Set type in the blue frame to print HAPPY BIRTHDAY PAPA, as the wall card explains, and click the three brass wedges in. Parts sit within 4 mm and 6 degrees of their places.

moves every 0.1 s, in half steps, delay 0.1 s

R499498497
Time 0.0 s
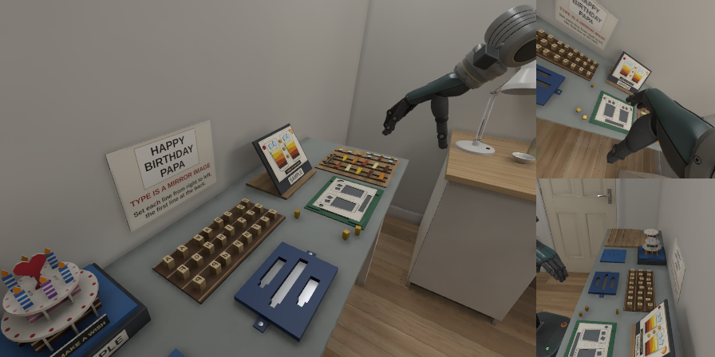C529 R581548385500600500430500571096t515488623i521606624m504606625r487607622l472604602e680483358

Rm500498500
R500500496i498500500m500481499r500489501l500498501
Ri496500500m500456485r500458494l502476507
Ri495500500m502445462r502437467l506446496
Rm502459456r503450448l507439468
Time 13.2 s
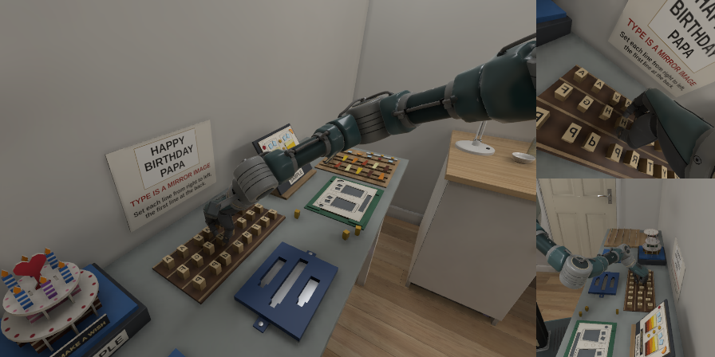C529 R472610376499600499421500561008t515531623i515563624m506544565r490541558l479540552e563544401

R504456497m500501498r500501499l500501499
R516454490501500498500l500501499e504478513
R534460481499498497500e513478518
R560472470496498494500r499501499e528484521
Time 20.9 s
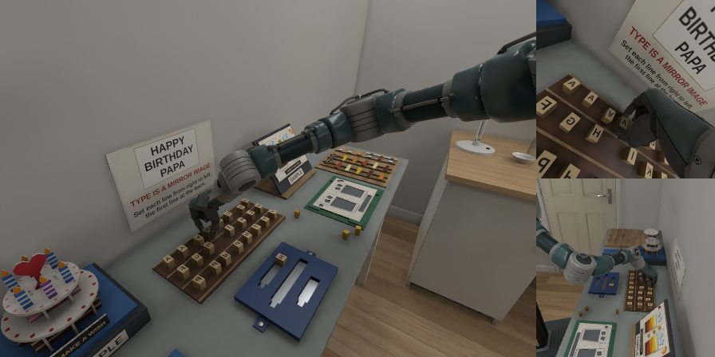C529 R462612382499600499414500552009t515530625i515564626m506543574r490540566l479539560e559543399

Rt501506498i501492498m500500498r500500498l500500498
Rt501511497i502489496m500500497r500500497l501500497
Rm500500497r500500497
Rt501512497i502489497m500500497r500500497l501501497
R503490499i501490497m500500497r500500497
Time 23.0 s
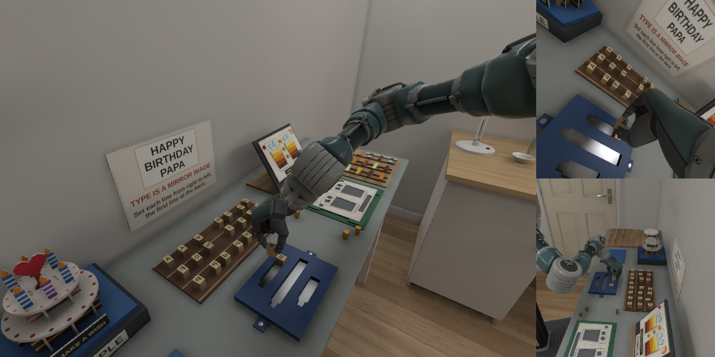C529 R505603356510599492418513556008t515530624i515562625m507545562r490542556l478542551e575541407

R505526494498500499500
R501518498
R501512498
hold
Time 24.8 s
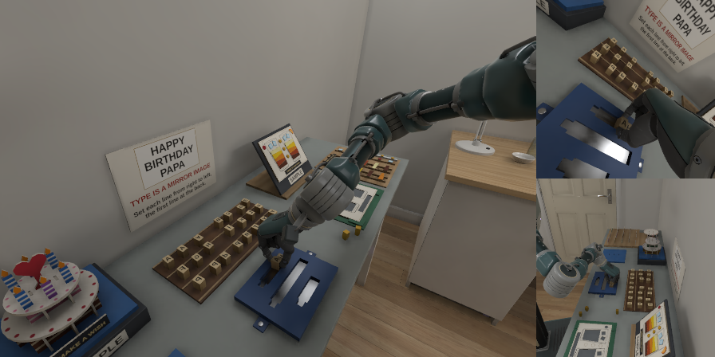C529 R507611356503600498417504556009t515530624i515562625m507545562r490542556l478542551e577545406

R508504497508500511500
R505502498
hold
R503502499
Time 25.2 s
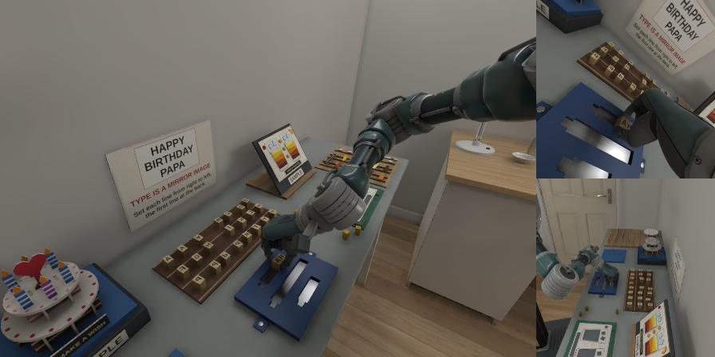C529 R507612356498600501417498556008t516530624i515562625m507545562r490542556l478542551e578547406

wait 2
Rt500506499i501495499
Rt499500500i500499500
Rt500499500i500501500
R503504499t500498500i500501500
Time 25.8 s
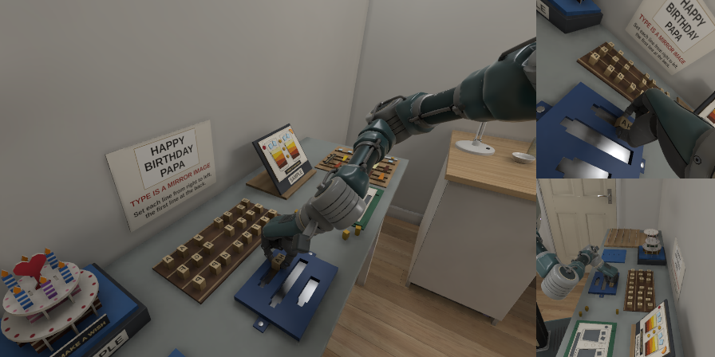C529 R507612356498600501417498556010t516530624i515564626m507545562r490542556l478542551e578547406

Rt500497500i500502500
R503502499t500496500i500502499
R504496497t500491500i500509499m500499504r500500503l500499503
R502488496t499489500m500499506r500499503
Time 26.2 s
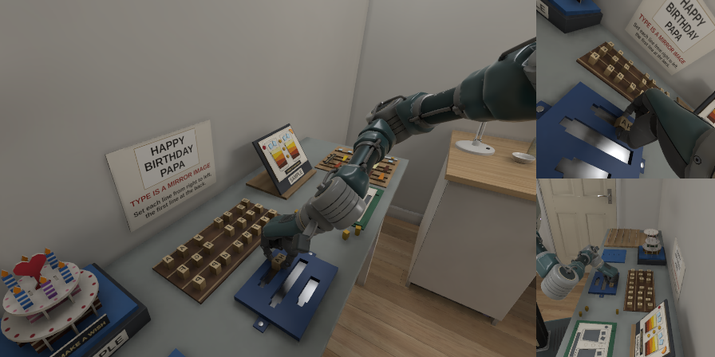C529 R507612356498600501417498556015t516526624i515567625m507544563r490542557l478542551e578546406

R501476498t499493500i500505500m500500506r500498507l501498506
R496468498t500499500m499500506l501499503e495482506
R482462500500502500500t500502500m499500506r500500504l501498503e484480505
R460460504500504500500r500500502l501499503
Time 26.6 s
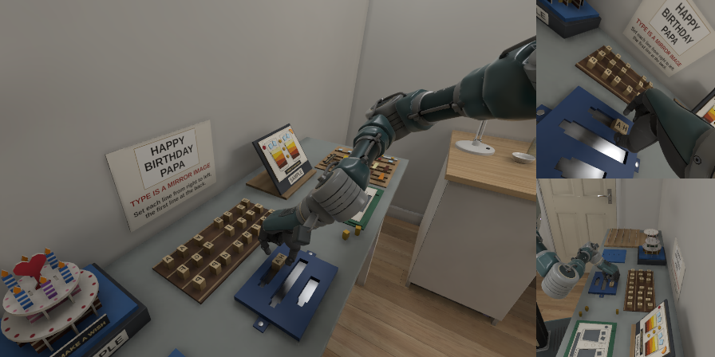C529 R506606356498600501418498557023t515520624i515572625m506543572r490540563l478540557e577544407

R428468508498506499500r500500502
R403478509498508499500m500500501r500500502
R400492512498508499500l500500501
R410504510498506499500e445500472
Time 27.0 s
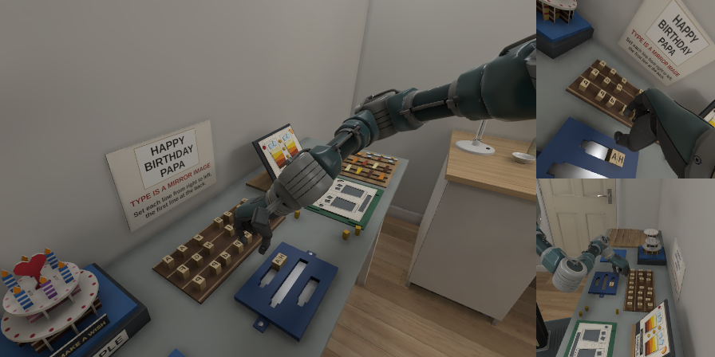C529 R488601359499600500421500561022t515521624i515572625m506543574r490540566l479539559e566544403

R436518508500504500500
R460528504500504500500
R484524501
R495508497
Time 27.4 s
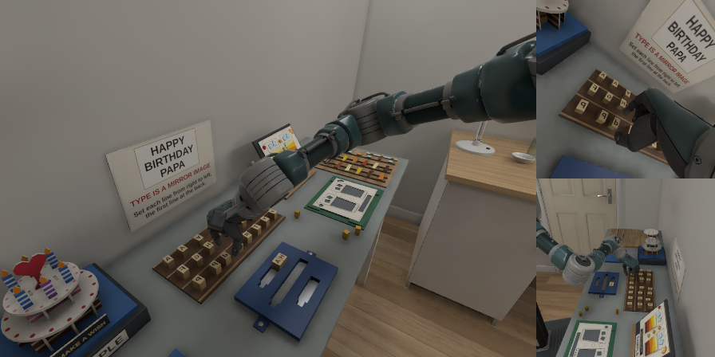C529 R477606360500600499422501563022t515521624i515572625m506543574r490540566l478539560e560545398

hold
hold
hold
R498510499502498501500t500504500i500496500
R496520498501498503500
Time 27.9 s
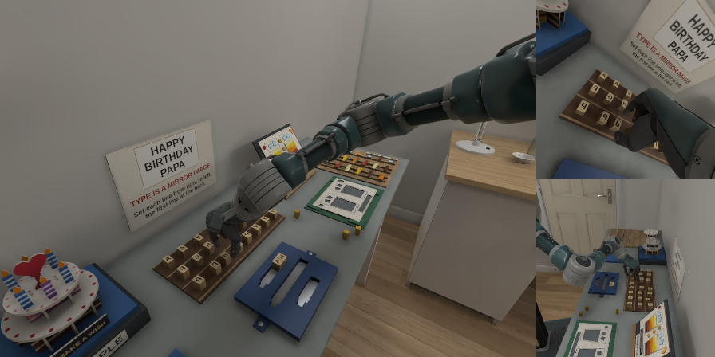C529 R477607360500600499422500563021t515522624i515572625m506543574r490540566l478539560e560546398

R499526497t500504500
R501522498t500501500
R501516498t500505499i500494499m500500499r500500499l500500499
R501510498t500499500i500501500m500500501r500500501l501500500
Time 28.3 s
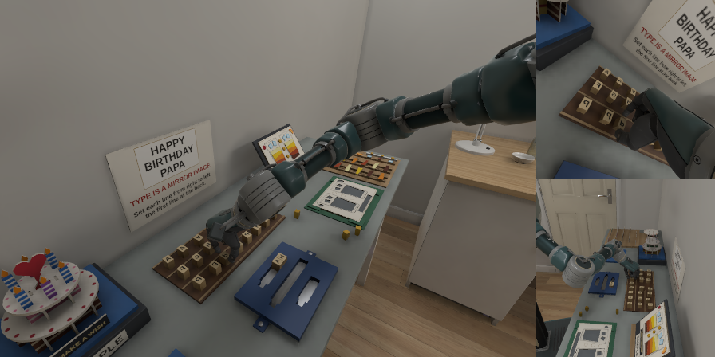C529 R477612360499600499422500562015t516526624i516568625m506543574r490540566l478539559e560548397

R502504496t500503500i500497500m500501500r500500499
Rt499499501i499501501m500500501r500500501
Rt500502500i500498500r500500499
Rt500499500i499500500r500500501
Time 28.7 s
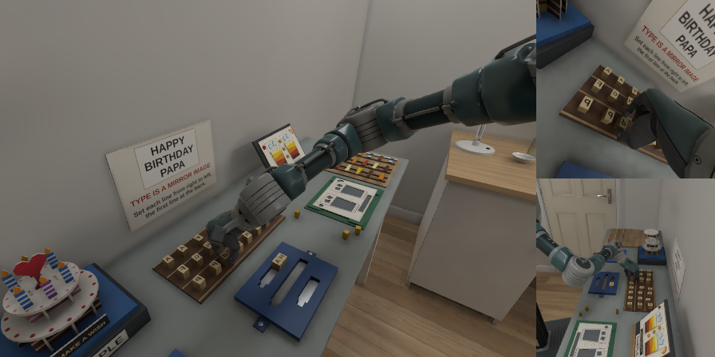C529 R477612360499600499422500562013t515527624i515567625m506543574r490540566l479539559e560548397

R501500498t500502500i500497500
Rt500504500i500496500
Ri500495500
Rt500504500i501495500
Rt500502499i500497499r500500499
Rt500506498i501493497m500500498r500500498l500501498
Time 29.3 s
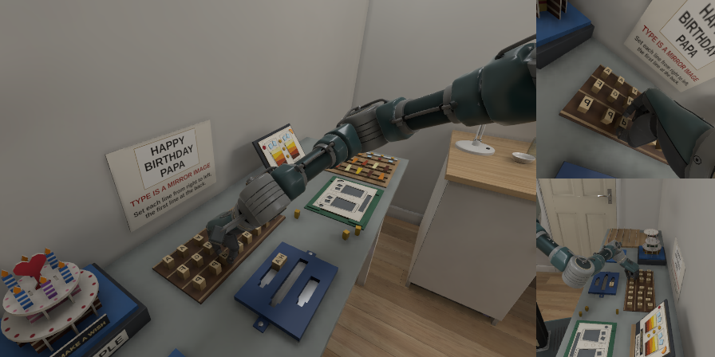C529 R477612360499600499422500562009t515530625i515564626m506543574r490540566l479539560e560548397

Rt501511497i502489496m500500497r500500497l500500497
Rm500500497r500500497
R501496498i501491498m500500497r500500497l501500497
R502488496m500500497r500500497
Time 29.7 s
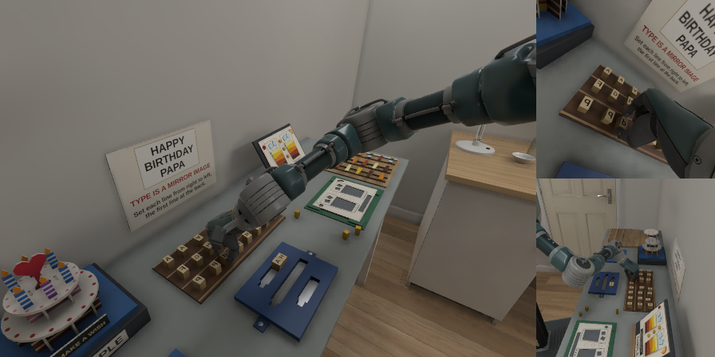C529 R477613360499600499422500562008t515530624i516562625m506543571r490540563l479539557e560548397

R501478498i501490497m500500497r500500497l501501498
R501466498m500500497r500500497l500500498
R501456498500498500500e496478512
R504462497502488501500m500500497r500501497l500500498
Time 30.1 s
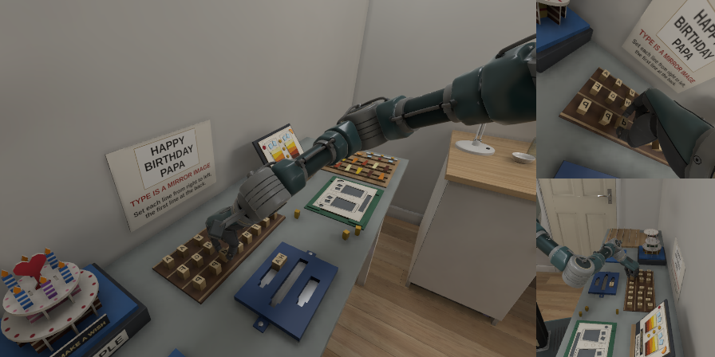C529 R477607360499600499422499562008t515530624i516563625m506543568r490540560l479540554e560545398

R509474496502478501500
R514484494502464501500m500500497l500501498
R517486493502448501500
R522488493502434501500m500501498r500501499l500501499
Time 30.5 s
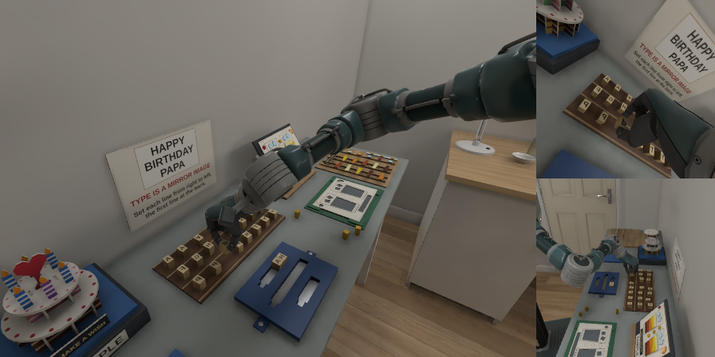C529 R478602360498600500411498545008t515530624i516563625m506543564r490541557l479540552e565541403

R524490492504424502500e544460536
R526492489504420502500e539454533
R526492489504418502500r499501499l500501500e531454527
R525494490504418500500e520452522
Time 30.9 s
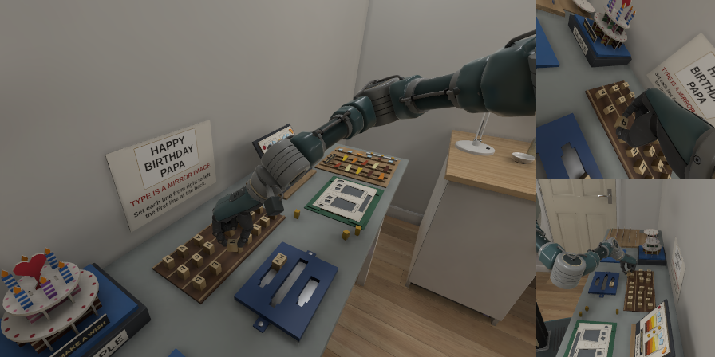C529 R483600358497600502400497491008t515530624i516563625m506544563r490542556l478541551e573532410

R527496491504420500500e505446516
R524496492504426500500e495448511
R522496493504432500500
R520496492504432500500
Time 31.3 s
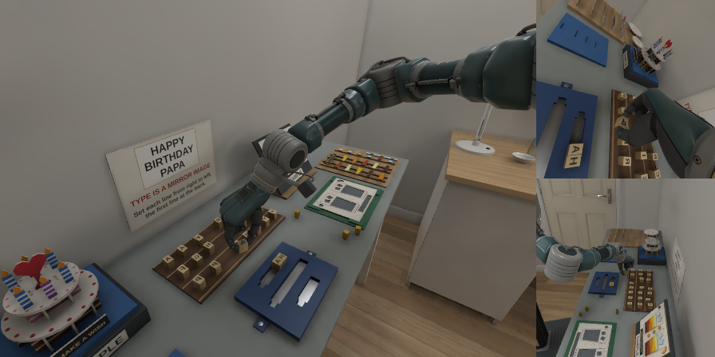C529 R488599357495600503421498439008t515530624i516563625m506544563r490542556l478542551e573522412

R521498490504428500500
R523498489505424498500
R526500489507422499500
R524502488507420499500
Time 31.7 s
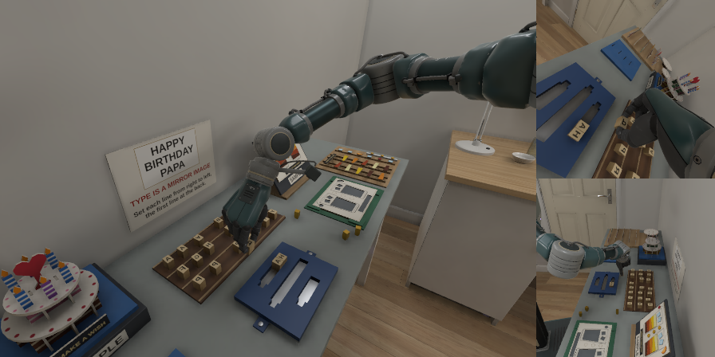C529 R492599355493600504463501407008t515530624i516563625m506544563r490542556l478542551e569524411

R526502489508418497500
R526502489510418498500e455502479
R525504490510418498500e449496476
R524506492510420498500
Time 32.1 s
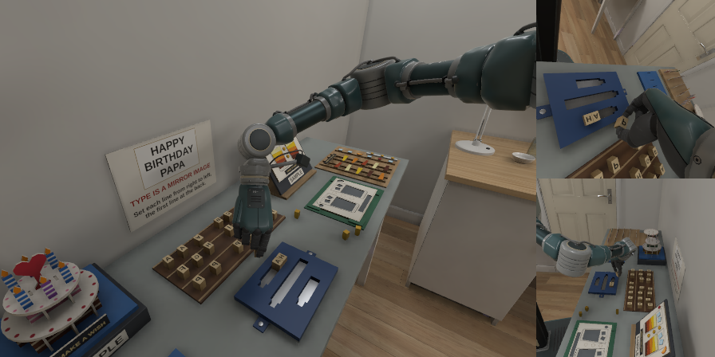C529 R498600353490599505521507403008t515530624i516563625m506544563r490542556l478542551e560524407

R524506492511424496500
R521506490510432498500
R517508493508442497500
R514512494508454497500
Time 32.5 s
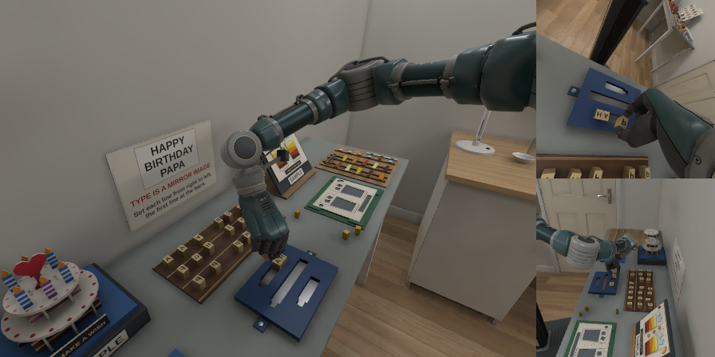C529 R502601352488599506568513428008t515530624i516563625m506544563r490542556l478542551e552525402

R511516496505468498500e479498485
R506518496503482499500
R504522497503492499500
R505522496
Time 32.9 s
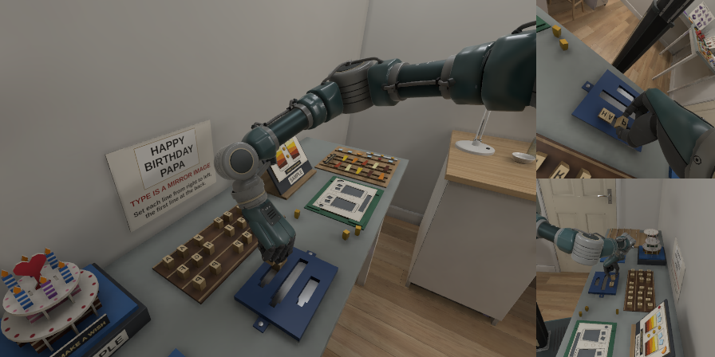C529 R504605351488599507582514444008t515530624i516563625m506544563r490542556l478542551e549526399

R502516496
R501508498t502511497i501491497m500501500r500501500
hold
hold
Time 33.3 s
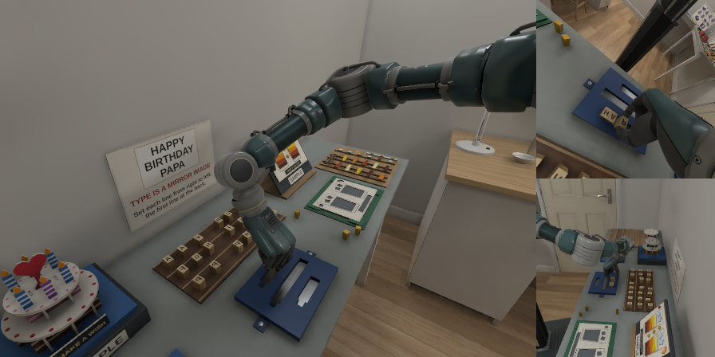C529 R504608351488599508582514444008t516531624i516563625m506545563r490543556l478542551e549527399

hold
R501500498
hold
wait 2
R505506498499498502500
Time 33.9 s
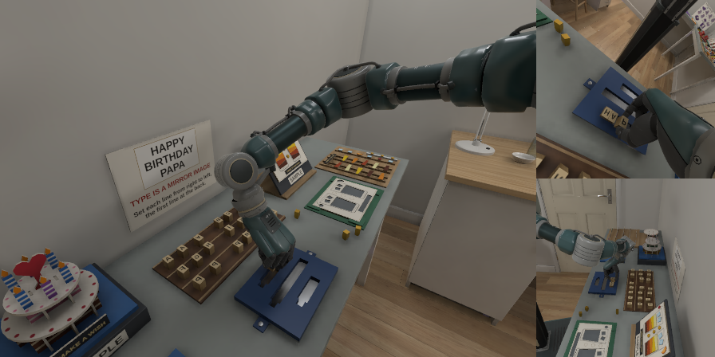C529 R504608351488599508582514444009t516531624i515563625m506545563r490543556l478542551e549527399

R508514497499496502500
R508512497
R506504496
R507500495
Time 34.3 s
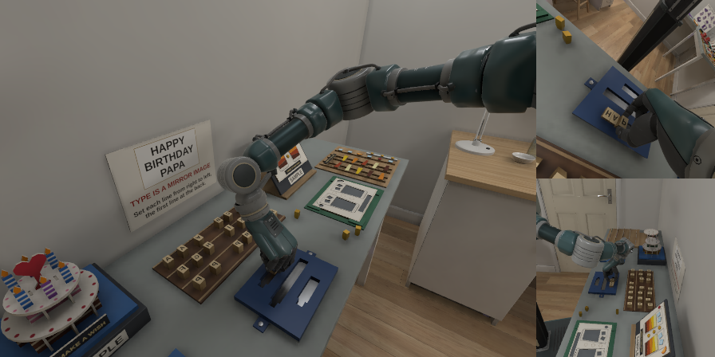C529 R505610351488599507583514446009t516531624i515563625m506545563r490543556l478542551e549528399

R507502495500500500500
R503504499496500495500
R499506502492500489500
R496506503490500484500
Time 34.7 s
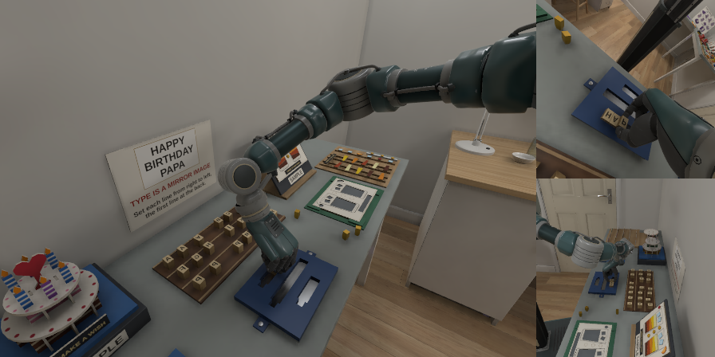C529 R505611351491600504583510445009t516530624i515563625m506545563r490543556l478542551e549529398

R496506503490500484500
R499504502494500490500
R501502503
hold
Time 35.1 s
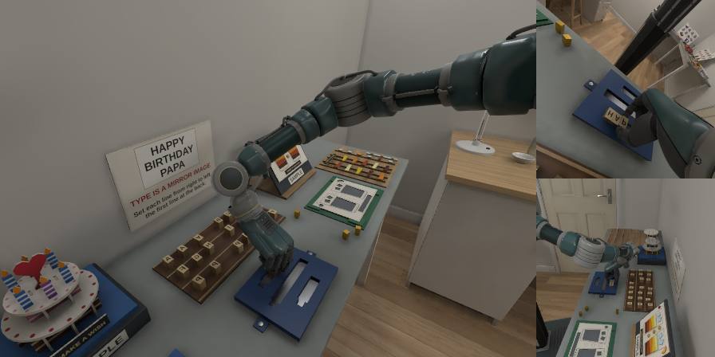C529 R505612352499600499584500445009t516531624i515563625m506545563r490543556l478542551e547531396

R502502501
Rt500510497
hold
Rt500508498i501493499
R500502500500498500500t500503499i500498499
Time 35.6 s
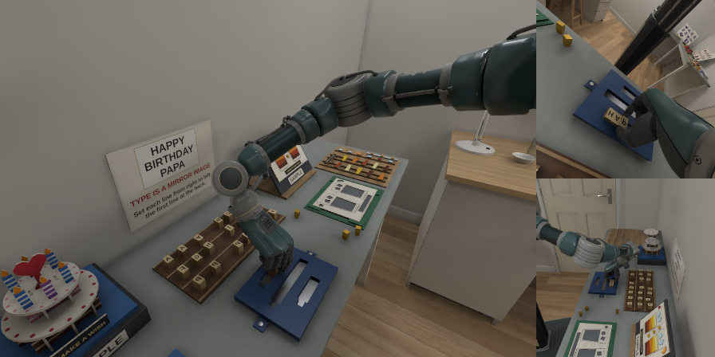C529 R505612352499600499584500445009t516531624i515563625m506545563r490543556l478542551e547531396

Rt500499500i500501500
R503504499t500498500i500501500
Rt500498500i500502500
R503504499502502501500t500497500i500503500
R501502498t500493500i500507500m500500502r500499501l500499501
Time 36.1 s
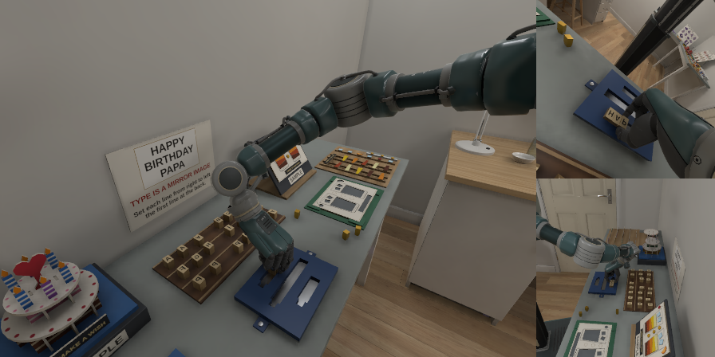C529 R505612352499600498584500446011t516529624i515564625m506545563r490543556l478542551e547531396

R503496499t500491501i500509501m500501504r500500503l500500503
R503488499t500491501i500509501m500498507r500499504l500499504
R501476498t500496500m500498508r500497505l501497504
R499468497t500501500i500499500m500498506r500497504l501498505
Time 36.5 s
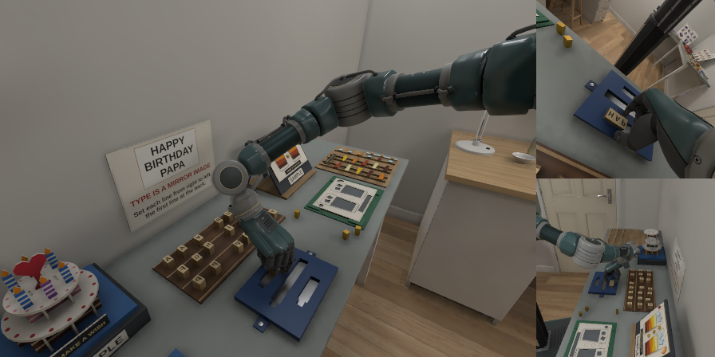C529 R505611352499600499584500445024t515520625i515574625m506544569r490542560l478541554e548530397

R496470495500510500500m500500504r500498504e503482508
R491476495500524500500r500500502
R485482495500540500500r500500502l501500502
R479484492500554500500
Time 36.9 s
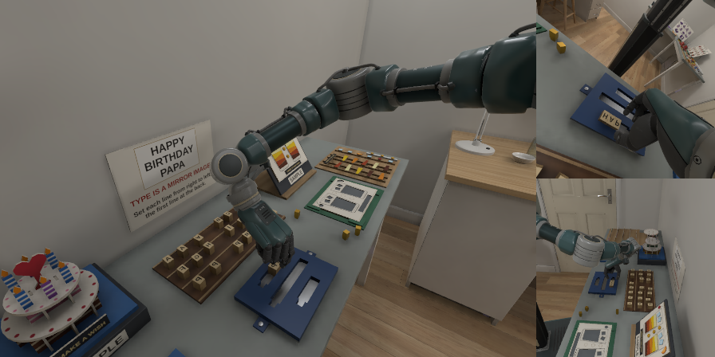C529 R504605352499600499577500436021t516522625i515572625m506543574r490539564l478539559e550528399

R471488490500570500500r500501502e522496518
R465490489500582500500
R462490490499586502500
R463490488497586501500
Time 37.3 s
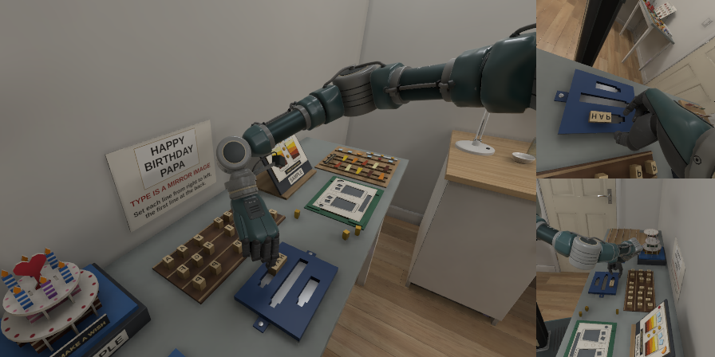C529 R497603350499600500533500406021t516522625i515572625m506544574r490540566l479539560e556527404

R463492488497586501500e532490521
R463494488500588500500
R463496488500588500500
R465498489499584502500e508470511
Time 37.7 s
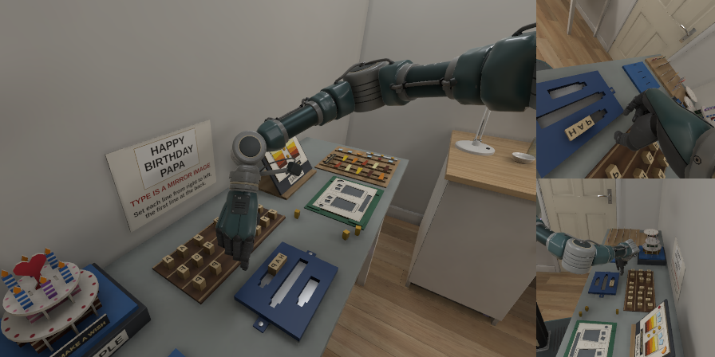C529 R489601348500600499470499405021t516522625i515572625m506544574r490540566l479539560e561525407

R471498492501574503500
R473498491502564501500
R477500488500560500500e498502499
R475500487500562500500e507546495
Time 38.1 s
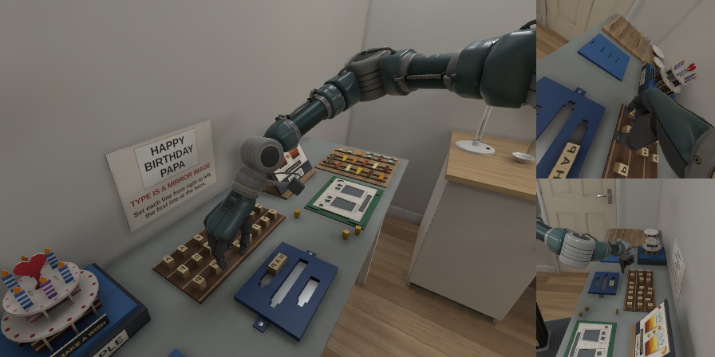C529 R482601347500600500427499432021t516522625i515572625m506544574r490540566l479539560e559520407

R474502489500566500500e511576488
R470502489499572502500e504578479
R464502491499580502500
R462502490502584501500
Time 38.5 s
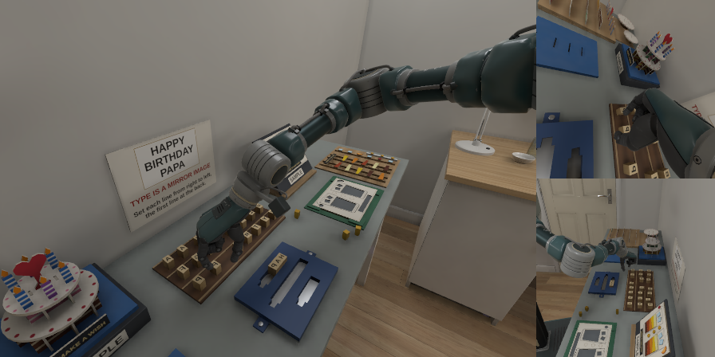C529 R476601345500600499403499476021t516522625i515572625m506544574r490540566l479539560e560535403

R462506490502582501500
R468508488502574501500
R475510492502562501500e457530451
R481512493502548501500e464520460
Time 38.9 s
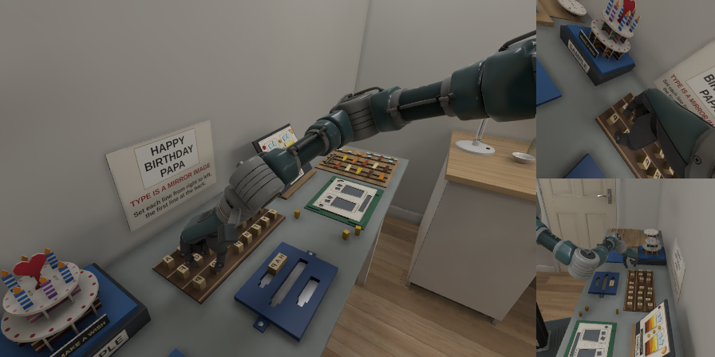C529 R468603344499600499405499531021t516522625i515572625m506544574r490540566l479539560e551543393

R488516496500534500500
R493516496500520500500
hold
hold
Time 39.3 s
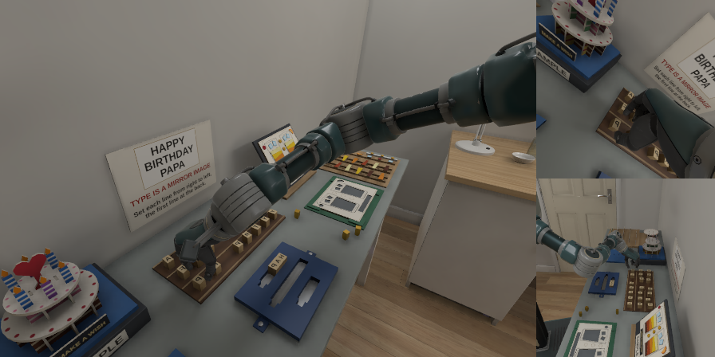C529 R466606343499600499414500551021t516522625i515572625m506544574r490540566l479539560e547546388

hold
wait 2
R499510497501500498500t500504500i500495500
R497520496
R499524497i500498500
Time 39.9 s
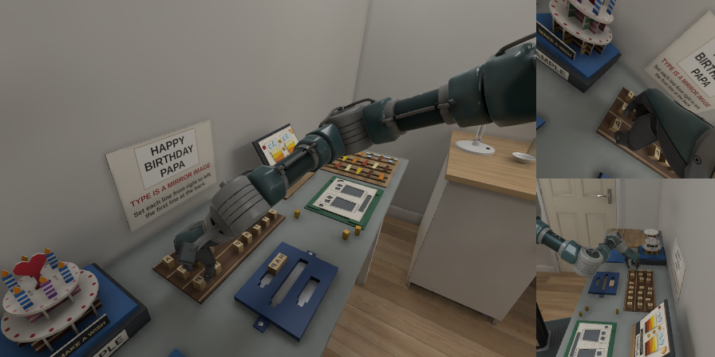C529 R465608343500600499414500551018t516524625i515570625m506544574r490540566l479539560e547547387

R501520498t500508499i501494499m500500499r500500498l500500498
R503516499t500502500i500498500m500500501r500500499l500500499
R501512498t500505499i500494499m500500499r500500499l500500499
Rt499497500i499502500m500500501r500500501l500500501
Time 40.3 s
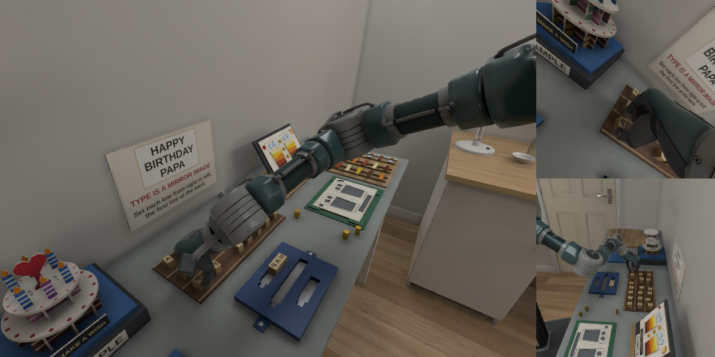C529 R465612343500600499414500551011t516529624i516566625m506543574r490540565l479539559e547549387

hold
hold
hold
Rt500502500i500499500
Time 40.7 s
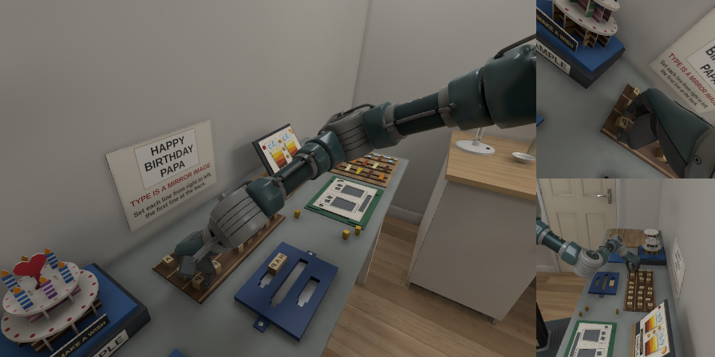C529 R465612343500600499414500551014t515526624i515567625m507544574r490540566l478539560e547549386

Rt500505500i500497500
Ri500497500
Rt500504500i500497500
Rt500499500i499500500
Rt500504499i500496499m500500499r500500499l500500499
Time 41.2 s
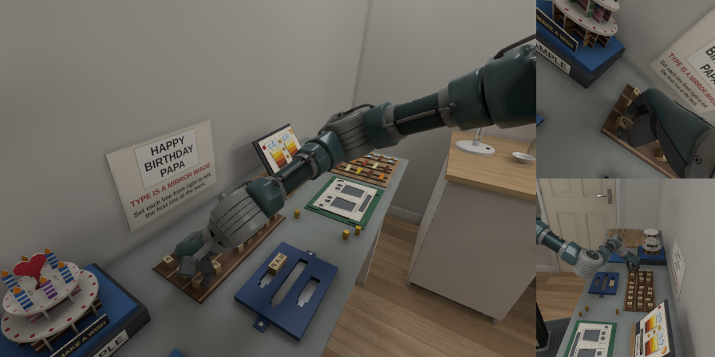C529 R465612343500600499414500551009t515530624i515565625m507544574r490540566l478539560e547549386

Rt501508498i501492498m500500497r500500497l501500497
Rt501511497i502490497
R502498496m500500497r500500497l501501497
R502490496t501510497i502490497m500500497r500500497l501500497
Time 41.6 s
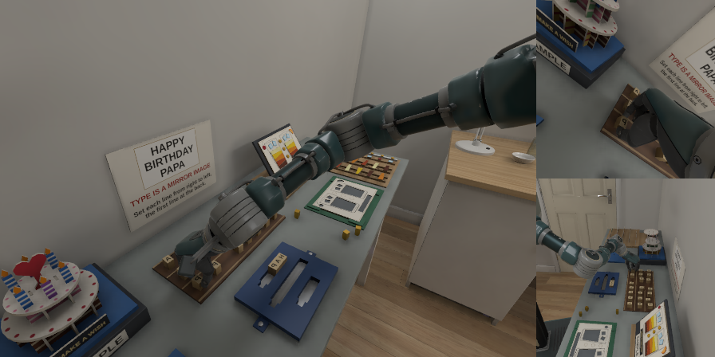C529 R465612343500600499414500551008t515531624i516564625m507544572r490540563l479539557e547549386

R502478496m500500497l501500498
R503464499m500500497r500500497l500500498
R505456498m500500497l500500498
R523454503499502497500e505476521
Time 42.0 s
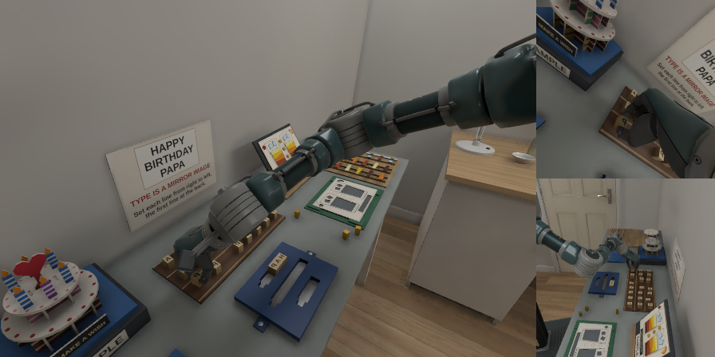C529 R465607343499600499414500551007t515532624i516564625m507544568r490540560l479540554e547547388

R551456506496504494500m500500497r500501498l500501498e519478532
R588468511496504491500e544484547
R618484515492506489500m500500497r500501498e563492552
R624500516493506487500e571496550
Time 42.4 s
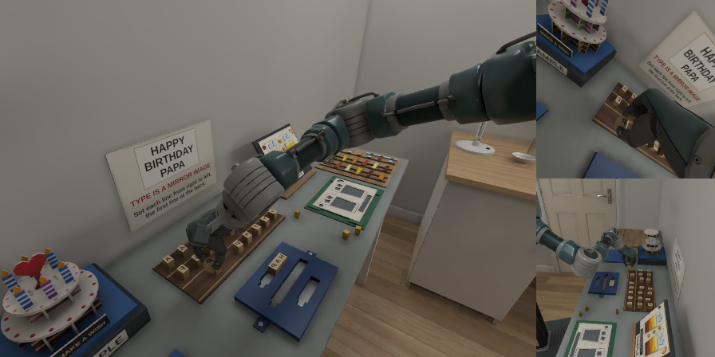C529 R479599345504600496415505553007t515532624i516564625m507544565r490541558l479540552e556543397

R612512514493506487500m500501498r499501499l500501499e567498541
R583528509496504491500
R554538505496502494500
R527536500r500502499
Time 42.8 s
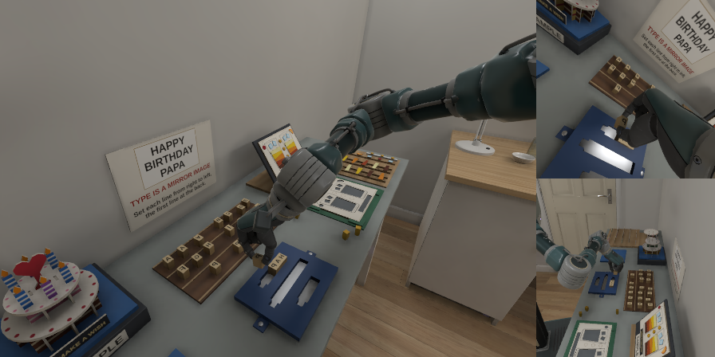C529 R500603348510599492418513556008t515532624i516564625m507545562r490542556l478541551e567544403

R510530498
R502520496
R501512498
R501504498
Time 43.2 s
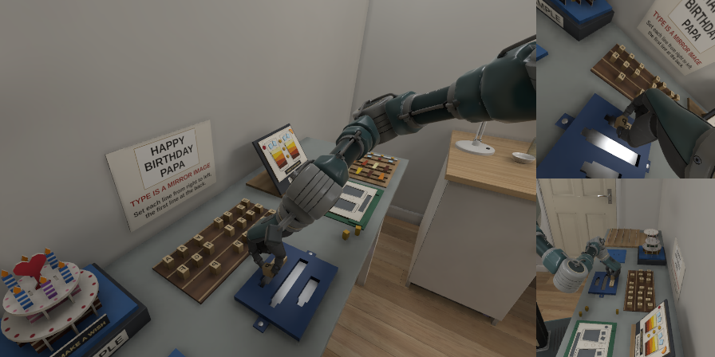C529 R502608348511599491418514556008t515532624i516564625m507545562r490543556l478542551e568546403

hold
hold
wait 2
R504504500501504503500
R508508502502506505500
